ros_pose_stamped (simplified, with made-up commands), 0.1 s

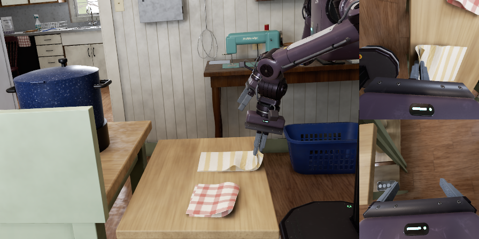R 403 -121 794, 56 0 -83, 0 -100 0, 110. L 370 341 764, 23 2 -97, 97 -2 23, 3. Camera 449 1464 1224, 13 -95 -29, -99 -11 -8
right_pose: {position: {x: 0.4033, y: -0.1213, z: 0.7944}, orientation: {x: -0.956, y: -0.001, z: -0.294, w: 0.002}}
right_gripper: {position: 0.1100}
left_pose: {position: {x: 0.3700, y: 0.3408, z: 0.7643}, orientation: {x: 0.708, y: 0.697, z: 0.088, w: 0.073}}
left_gripper: {position: 0.0028}

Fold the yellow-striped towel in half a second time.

right_pose: {position: {x: 0.4034, y: -0.1214, z: 0.7942}, orientation: {x: -0.956, y: -0.001, z: -0.294, w: 0.002}}
left_pose: {position: {x: 0.3771, y: 0.3401, z: 0.7706}, orientation: {x: 0.713, y: 0.700, z: 0.030, w: 0.013}}
left_gripper: {position: 0.0001}
